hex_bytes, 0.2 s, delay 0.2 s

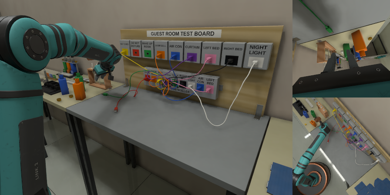R -303 306 1062, -51 68 53, -69 4 -72, 33. Camera 446, -2 39 92, 100 5 0

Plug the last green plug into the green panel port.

88577088880F801800B3D
